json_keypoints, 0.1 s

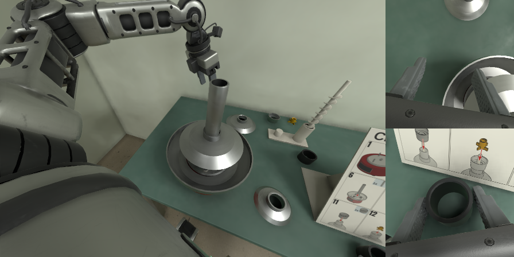R 375 -345 22, 54 54 -65, 71 -70 0, 62. L 506 257 274, 31 -15 -94, -42 -91 0, 64. Base. Head 35 45. Camera 107 47 494, 58 41 -71, 57 -82 0
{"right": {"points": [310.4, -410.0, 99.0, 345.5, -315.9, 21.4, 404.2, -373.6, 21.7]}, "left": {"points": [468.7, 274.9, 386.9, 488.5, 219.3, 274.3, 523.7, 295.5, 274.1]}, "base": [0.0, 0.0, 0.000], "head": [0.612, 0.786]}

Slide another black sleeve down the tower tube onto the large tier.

{"right": {"points": [310.4, -410.1, 99.0, 361.4, -331.5, 21.6, 388.5, -358.1, 21.8]}, "left": {"points": [468.8, 274.8, 386.6, 488.6, 219.2, 274.0, 523.8, 295.4, 273.8]}}
